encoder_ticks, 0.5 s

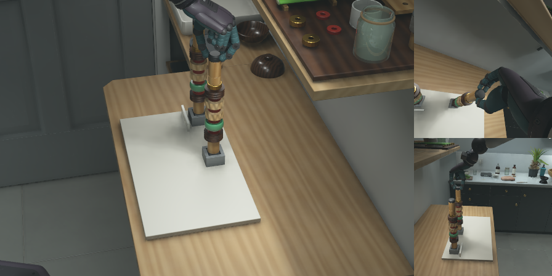R joints -13 30 3 86 -20 30 28, 648 148 307, 0 0 -100, 100 3 0, 20, tips 15 26 124, 24 61 125, 6 62 125, -10 42 56, -22 42 51. Torso joints 767. Base. Camera 815 -1091 1061, -12 78 -62, 99 15 1
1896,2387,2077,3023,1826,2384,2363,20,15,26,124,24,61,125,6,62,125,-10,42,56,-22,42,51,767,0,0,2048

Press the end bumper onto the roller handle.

1896,2387,2078,3023,1826,2384,2363,31,15,20,124,24,67,126,6,68,125,-10,43,56,-21,41,51,767,0,0,2048
